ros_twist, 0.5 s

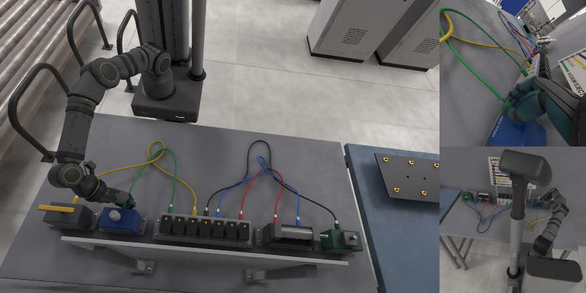R 601 -3 55, 12 0 -99, 2 100 0, 10, tips 14 28 104, 20 50 105, 9 51 105. Base. Camera 805 242 825, -52 6 -85, -6 99 11

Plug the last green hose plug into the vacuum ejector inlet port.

twist: {linear: {x: 0.001, y: -0.001, z: 0.002}, angular: {x: 0.00, y: -0.01, z: 0.00}}
gripper: {position: 0.000}
thumb: {thumb_x: -0.005, thumb_y: -0.047, thumb_z: 0.022}
index: {index_x: 0.005, index_y: 0.027, index_z: 0.011}
middle: {middle_x: 0.000, middle_y: 0.026, middle_z: 0.014}
cmd_vel: {linear: {x: 0.000, y: 0.000}, angular: {z: 0.000}}
